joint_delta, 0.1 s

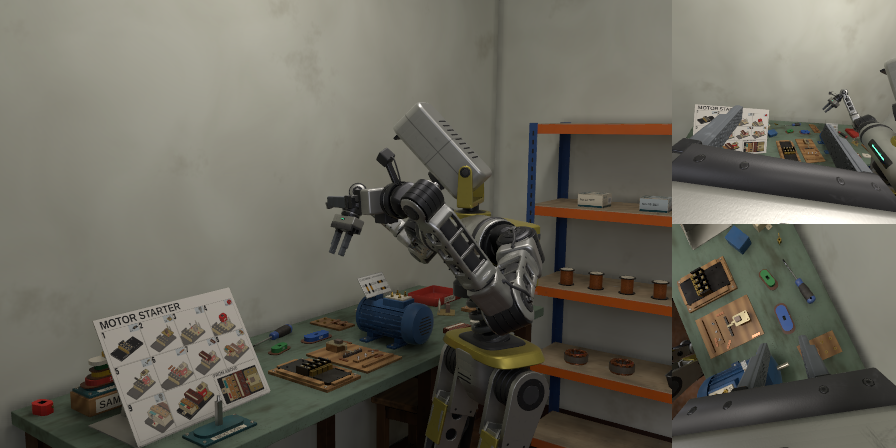R joints -49 49 96 96 -94 112 -47, 151 -619 284, 42 10 -90, 23 -97 0, 41. L joints 66 48 -13 82 -50 85 -35, 466 235 559, 15 -99 -7, -99 -16 3, 110. Torso joints 466. Base. Camera 1068 1554 717, -38 -91 -14, -92 39 0

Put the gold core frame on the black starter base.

R500499500502500500500500 L499501501500500500500500 B447503437
